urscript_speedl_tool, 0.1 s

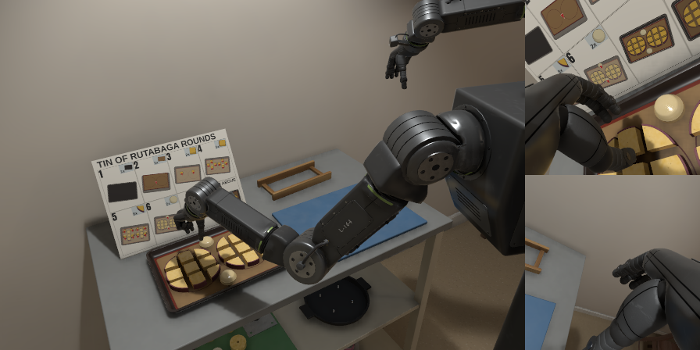R 359 352 1072, 0 100 0, -14 0 99, 81, tips 13 -10 103, 18 89 104, 3 90 105, -11 90 102, -24 88 86. L -226 679 838, -1 100 0, 70 0 -71, 38, tips 13 -14 104, 20 -65 106, 5 -65 105, -8 -34 53, -18 -33 47. Base. Camera 781, -3 51 86, 100 6 0

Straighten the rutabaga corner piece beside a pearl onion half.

speedl(in_tool([0.000, 0.000, 0.000, 0.00, 0.00, 0.00]), a=5) # right
rq_move(0) # right
set_thumb([0.000, 0.000, 0.000]) # right
set_index([0.000, 0.000, 0.000]) # right
set_middle([0.000, 0.000, 0.000]) # right
set_ring([0.000, 0.000, 0.000]) # right
set_little([0.000, 0.000, 0.000]) # right
speedl(in_tool([-0.073, 0.141, -0.138, 0.00, 0.00, 0.65]), a=5) # left
rq_move(134) # left
set_thumb([0.000, 0.000, 0.000]) # left
set_index([0.000, 0.000, 0.000]) # left
set_middle([0.000, 0.000, 0.000]) # left
set_ring([0.000, 0.000, 0.013]) # left
set_little([0.005, 0.004, 0.012]) # left
set_base([0.000, 0.000, 0.00])
